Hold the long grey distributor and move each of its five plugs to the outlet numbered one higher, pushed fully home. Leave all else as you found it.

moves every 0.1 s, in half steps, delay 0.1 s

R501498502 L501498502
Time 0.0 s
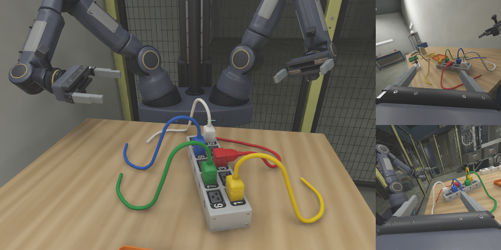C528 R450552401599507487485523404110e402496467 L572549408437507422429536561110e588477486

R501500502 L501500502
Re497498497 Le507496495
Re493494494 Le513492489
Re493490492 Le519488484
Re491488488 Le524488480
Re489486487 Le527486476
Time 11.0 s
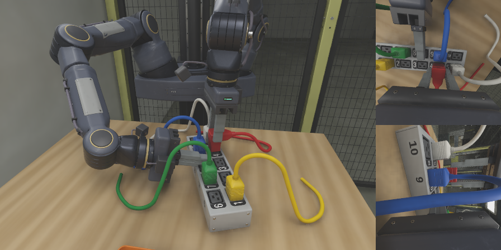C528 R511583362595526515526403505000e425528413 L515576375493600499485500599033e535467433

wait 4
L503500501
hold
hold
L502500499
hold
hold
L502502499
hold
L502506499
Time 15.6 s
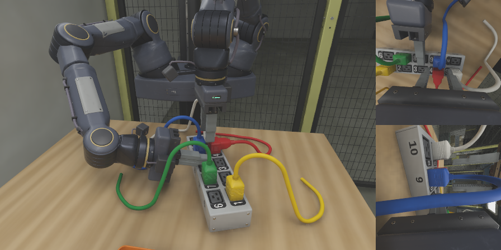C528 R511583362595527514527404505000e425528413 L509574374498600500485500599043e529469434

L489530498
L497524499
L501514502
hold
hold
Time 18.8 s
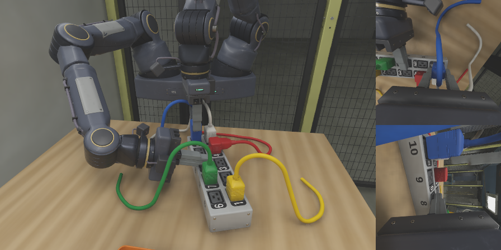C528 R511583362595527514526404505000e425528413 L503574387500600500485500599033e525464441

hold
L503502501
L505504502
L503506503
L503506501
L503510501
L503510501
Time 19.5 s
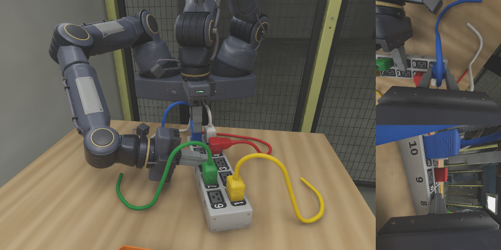C528 R511583362595527514526404505000e425528413 L504576387500600500485500599033e524465441

hold
L503502501
hold
hold
L503514501
L503528501
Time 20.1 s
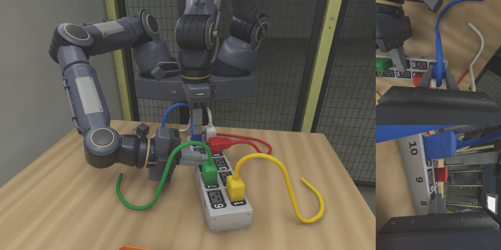C528 R511583362595527514526404505000e425528413 L504577387500600500485500599033e524465440

L503536501
L503536501
L503538501
L503534501
hold
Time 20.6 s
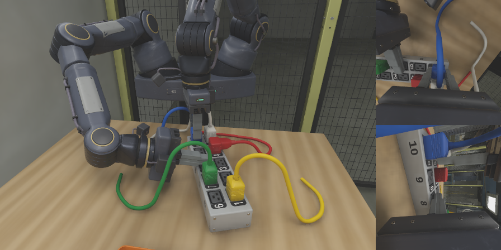C528 R511583362595527514527404505000e425528413 L504580387500600500485500599033e523467439

L503530501
L503514501
L503498501
L503494501
hold
hold
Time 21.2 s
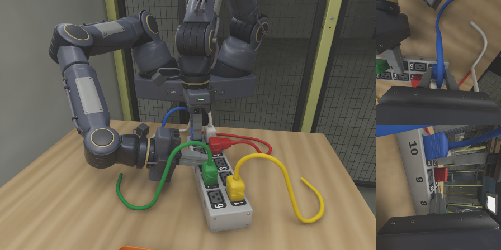C528 R511583362595527514526404505000e425528413 L504580387500600500485500599033e523467439

L503494501500502500510
hold
hold
hold
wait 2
R499532503 L501494502
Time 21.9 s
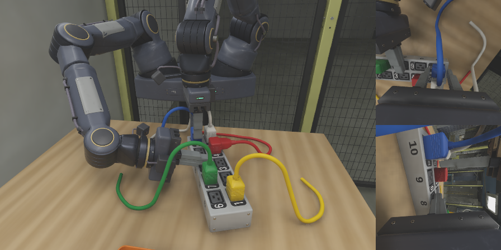C528 R511583362595527514527404505000e425528413 L504580387500600500486500599043e524466440

R499534503 L501478502
L502456499
R499538503 L502432499
L505420492
L509422479
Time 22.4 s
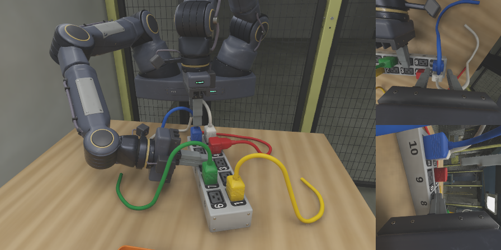C528 R511583362595526514526403504000e425528413 L503568387500600500486500599043e526462443

L517444457
L525470428
L532486406
L534494401
L535496398
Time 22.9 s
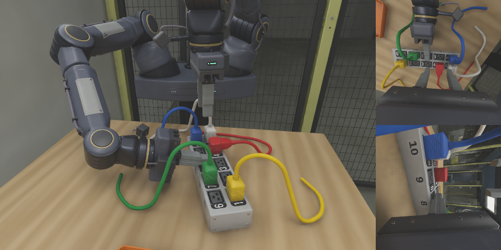C528 R511583362596526514525403505000e425529413 L509557370500600500486500599043e530464439

L535496398
L534496401500498500500
L533496403
L527510421
L522534440
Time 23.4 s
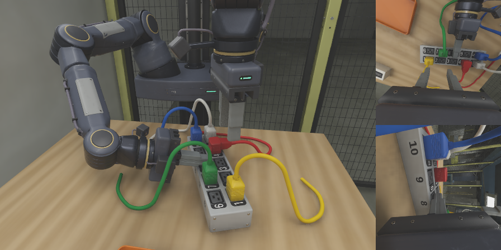C528 R511583362596526514525403504000e425528413 L518556343500600501485499599043e534483420

L512558465
L507578484
L500578496
L500570500
L501552502
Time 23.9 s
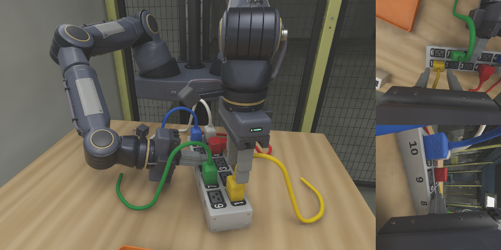C528 R511583362596526515525403504000e425529413 L520573337500600500485500599043e535500412

L503534501
L502518499
hold
hold
hold
L503500501500500500460
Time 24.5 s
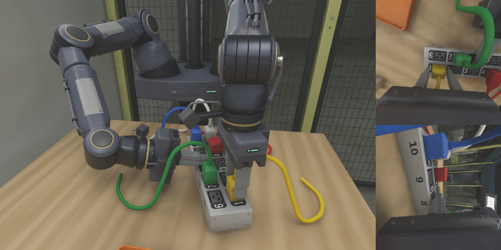C528 R511583362596526515525403504000e425529413 L520580337500600500485500599043e535503411

L503500501500500500460
L502500499500500500460
L500500500500500500463
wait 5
L502500499
hold
hold
L502488499
L502474499
L500462500
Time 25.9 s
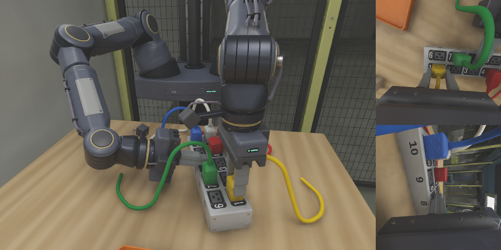C528 R511584362596526515525403504000e425529413 L520580337500600500485500599033e535503411

L500450500
L500450506
L500478515
L497500531
L497504546
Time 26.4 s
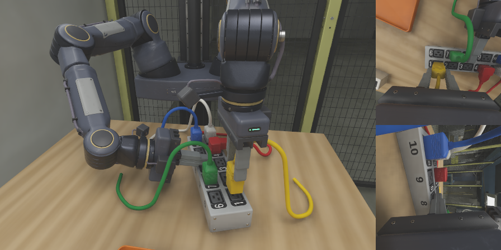C528 R511583362595526515525403505000e425528413 L520572338500600500485500599033e535497413

L494506552
L496508545
L498508529
L501506514
hold
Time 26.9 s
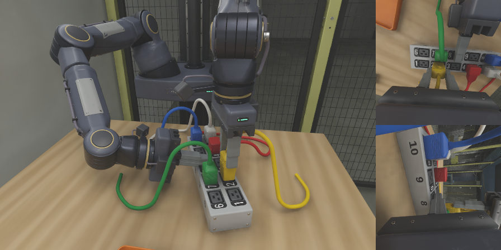C528 R511583362596526515525403505000e425529413 L519574349500600500485500599033e533485419

L501502502
hold
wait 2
L503500501
L504502500
L504506500
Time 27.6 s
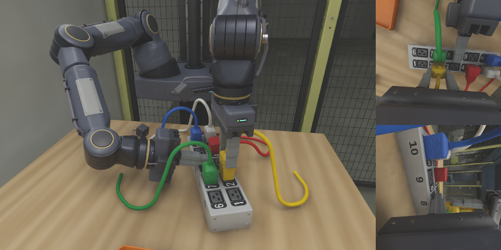C528 R511583362596526515525403505000e425529413 L518575350500600500485500599033e532485420

L503508501
L500510500
L502510499
L502506499
hold
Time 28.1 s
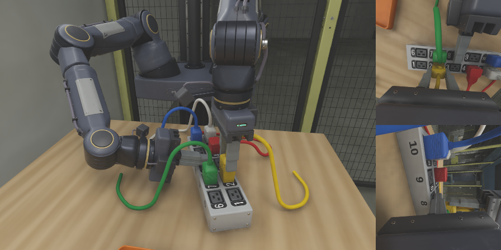C528 R511583362596526515525403505000e425529413 L519577350500600500485500599033e532486419

hold
R499536503 L503514501
L503528501
R499534503 L503536501
R499532503 L502538499
L503540501
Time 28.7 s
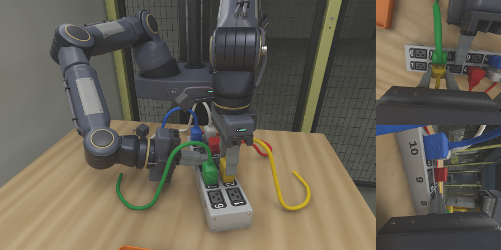C528 R511583362595526514526404505000e425528413 L519579350500600500485500599033e532487418

L503540501
hold
L503530501
L503514501
L503498501
L503494501
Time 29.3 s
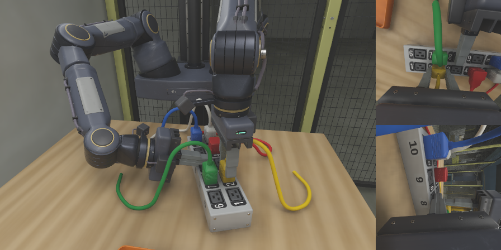C528 R511583362595527514526404505000e425528413 L519580350500600500485500599033e532488418

hold
L502492499
hold
hold
L502494499501500502510
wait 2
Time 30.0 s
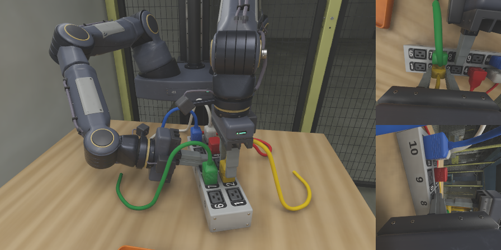C528 R511583362595527515526404505000e425528413 L519580350500600500486500599033e532487418

L501496502500500500500
R499528503 L501500504
R499512503 L501492502
R500494504 L498480501
R497486525 L489472500501500502500
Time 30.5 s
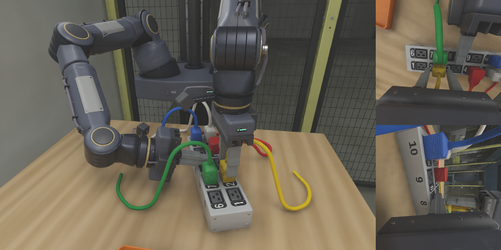C528 R511583362595528514527404505000e425527413 L519579349500600500486500599043e532486419

R494484545 L477472502500500504500
R491492555 L466488500498500507500
R494500552 L464508497498500511500
R497516531 L473526498
R500530511 L485534500
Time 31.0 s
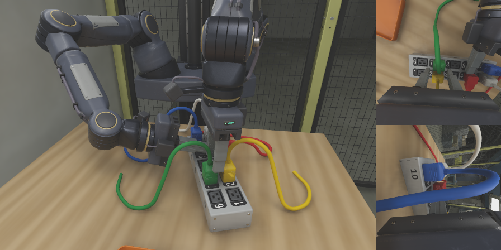C528 R510582372594531514530405505000e417520417 L511576348494600499485500599043e532486419

R500530504 L492530501
R499530503 L498520501
L500512500
hold
hold
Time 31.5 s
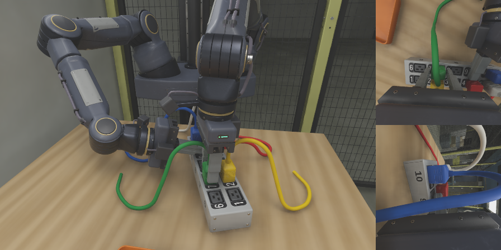C528 R510584373595528514528404505000e417523417 L509581348493600499486500599043e530490418

hold
L503498501500500500460
L503498501500500500460
L503498501500500500460
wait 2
L502500499501500502490
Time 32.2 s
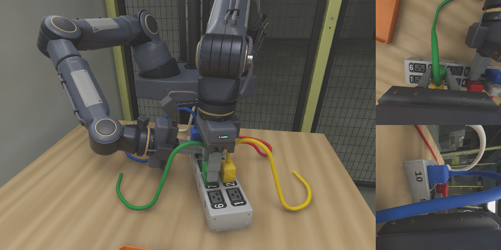C528 R510584373595527514527404505000e416523417 L509581348493600499486500599036e530490418

L502500499501500502490
L502500499500500500490
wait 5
R501534502 L502488499
R499538503 L502474499
L502462499
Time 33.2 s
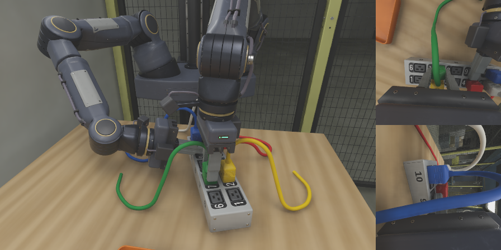C528 R510584373595527514526404505000e416524417 L509581348493600499486499599033e531490417

L501450502498500501500
L500450506
L500476515
R499538503 L497498531
L494502545
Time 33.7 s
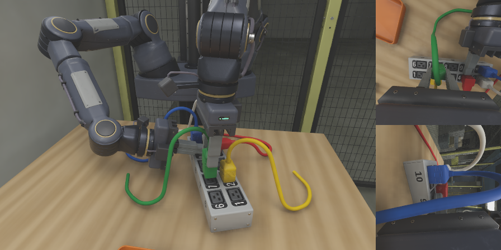C528 R510584373595526514526403504000e417524417 L509573350493600499486500599033e531485420

L496506549
L496508545
L499508530
L500506515
hold
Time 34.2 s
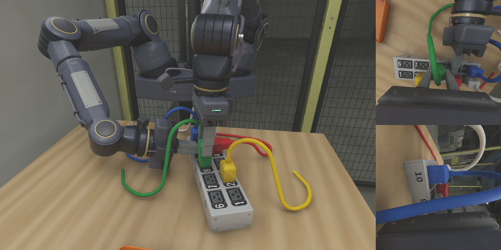C528 R510584373596526515526403504000e417524417 L508575360493600499485500599033e530477426

hold
L503500501
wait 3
L502500499
L502502499
L503506501
L503508501
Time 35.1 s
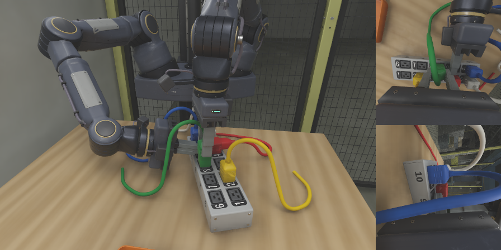C528 R510584373595526514526403504000e417524417 L507576361493600499485500599033e530477426

L503510501
L502510499
L502508499
hold
hold
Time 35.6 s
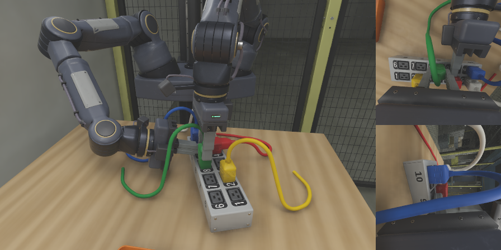C528 R510584373595526515526403504000e417524417 L508578361493600499485500599033e530478425

R499536503 L502514499
R499534503 L502526499
R499532503 L502536499
R499530503 L502536499
L502538499
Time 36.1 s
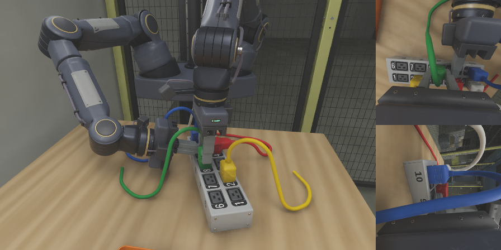C528 R510584373595527514526404504000e417524417 L508580361493600499486500599033e529480424

L502538499
hold
L502530499
L502514499
L502498499
L502494499
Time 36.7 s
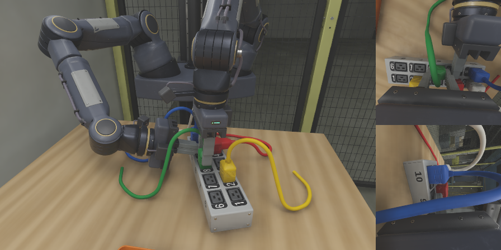C528 R510584373595527514527404504000e417524417 L508581361493600499486500599033e529480424

hold
L500492500
hold
L500494500500500500510
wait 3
L503498503
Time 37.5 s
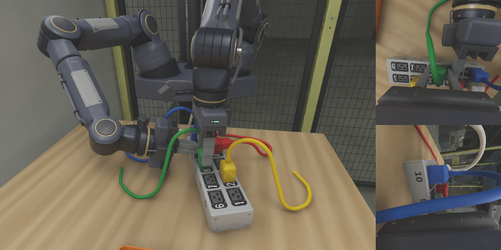C528 R510584373595527514527404504000e417523417 L507580361493600499486500599043e529479425

hold
L503500501
R499532503 L503488501
L505468502
R499534503 L508440505501500502500
R499536503 L511422513500500504500
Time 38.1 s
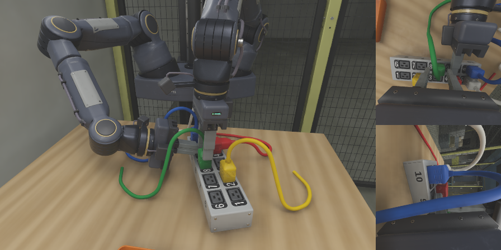C528 R510584373595527514526404504000e417524417 L508576361493600499486500599043e530477426

L519412531500500504500
L525414553500500506500
L531434569498500507500
L536450582498500507500
L532478582500500506500
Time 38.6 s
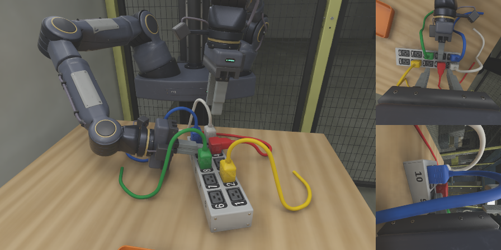C528 R510584373595526515526404504000e417524417 L514555374487599497485501599043e539461439

L521502571500500506500
L509538550502500506500
L497568531500500506500
L488586513500500506500
L482588503500500506500
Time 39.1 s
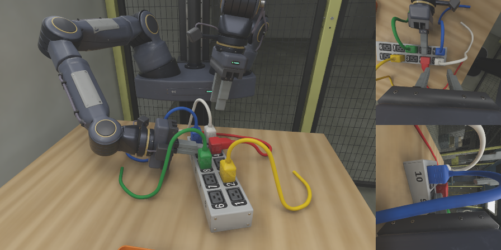C528 R510584373595526514526404504000e417524417 L517561388482598497485500599043e546454447

L484578498
L489562498
L493542498
L496526500
L500512500
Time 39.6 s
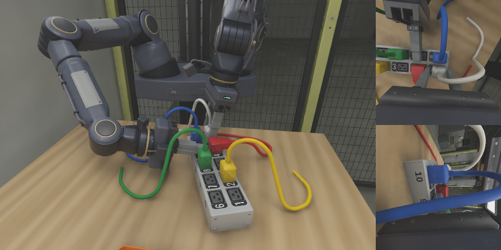C528 R510584373595526514526404504000e417524417 L513580388479598497485500599043e542462436

hold
hold
L500500500500500500460
L500500500500500500460
L502500499500500500460
hold
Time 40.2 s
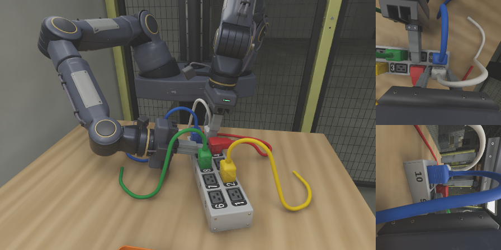C528 R510584373595526514526404504000e417524417 L512581388479598497485500599042e541463435

L503500501500500500464
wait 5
L502488499
L502474499
L502460499
L502444499
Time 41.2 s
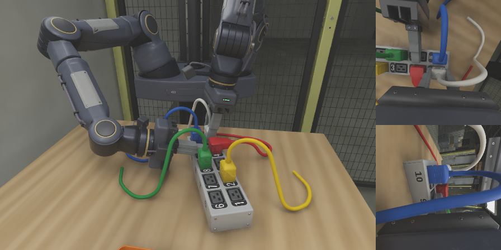C528 R510584373595526515526403504000e416524417 L512581388480598497485500599033e541463436

L504424499
L504420500
L505410496
L504404488
L503408463
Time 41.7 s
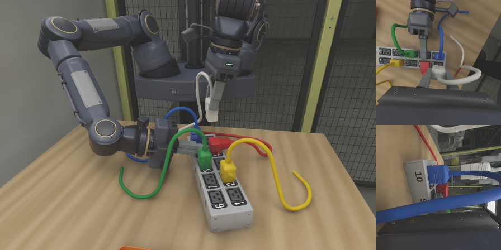C528 R510584373595526514526404504000e417524417 L513558387479598497485500599033e545454446

L499424438
L499452415
L498476402
L498492396
L497500394
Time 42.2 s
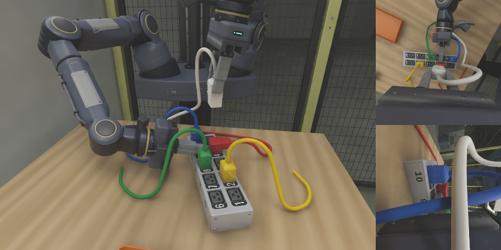C528 R510584373595526514526404504000e417524417 L513544370480598498485499599033e544458441

L494508391
L493516395
L499540408
L499564425
L498586451
